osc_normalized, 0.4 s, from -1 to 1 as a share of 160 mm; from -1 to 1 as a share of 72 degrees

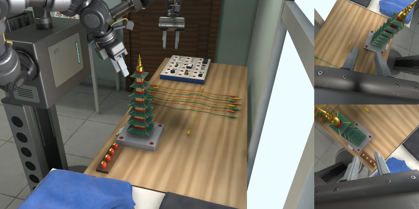R 437 -139 385, 21 30 -93, 82 -57 0, 38. L 520 198 373, 12 -61 -78, -98 -19 0, 41. Base. Camera 803 -933 762, -25 82 -51, 96 29 1

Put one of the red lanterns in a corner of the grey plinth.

[0.031, -0.219, -0.001, 0.062, -0.034, 0.211, 0.31, 0.000, 0.000, 0.000, 0.000, 0.000, 0.000, 0.26, 0.000, 0.000, 0.000]
